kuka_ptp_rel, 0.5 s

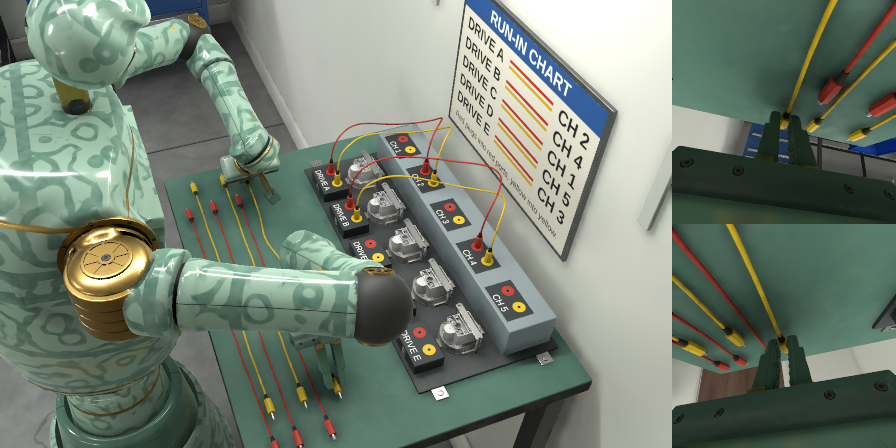R joints 99 28 -128 120 112 -114 -134, 356 -247 33, -1 -58 -81, 100 -2 1, 11. L joints 79 44 -105 123 112 -141 -130, 356 290 28, 1 58 -81, -100 -1 -2, 11. Torso joints 299. Base. Camera 124 -855 1052, 25 66 -71, 94 -35 0

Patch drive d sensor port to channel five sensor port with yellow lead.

R: PTP_REL {A1 13.64, A2 16.60, A3 9.55, A4 8.15, A5 2.58, A6 5.03, A7 -0.51}
R: GRIP(0.1)
L: PTP_REL {A1 2.53, A2 2.09, A3 11.34, A4 6.64, A5 -1.15, A6 10.75, A7 4.49}
L: GRIP(0.2)
